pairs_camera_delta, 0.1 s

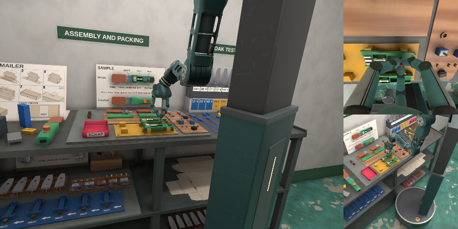R -55 2 1035, -6 96 28, 98 11 -17, 2, tips 0 -9 151, 9 5 152, -8 4 151. Base. Camera 357, 8 -96 -27

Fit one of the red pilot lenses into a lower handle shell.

position x=+0 y=+3 z=+1 rotation rx=+0.0 ry=+0.0 rz=+0.0 grip=+29 thumb thumb_x=+0 thumb_y=+25 thumb_z=-17 index index_x=-33 index_y=-19 index_z=-30 middle middle_x=+32 middle_y=-17 middle_z=-28 | base forward=+0 left=+0 turn_left=+0.0
